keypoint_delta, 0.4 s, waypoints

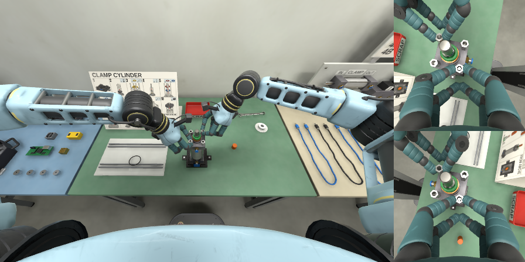R 43 429 307, -44 89 -9, -20 0 98, 7, tips 19 -11 130, 19 12 130, -19 5 128, -19 -5 128. L -43 430 253, 44 89 9, 20 0 -98, 7, tips 19 11 131, 19 -12 130, -19 -5 128, -19 6 128. Base. Head 0 54. Camera 621, 0 81 58, 100 0 0

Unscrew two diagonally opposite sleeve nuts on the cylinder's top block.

R475499542547501452527501425t500514493i500477488m500484491r500516491 L525500460472500574452500546t500488495i500515493m500509495r500491495 B500500500
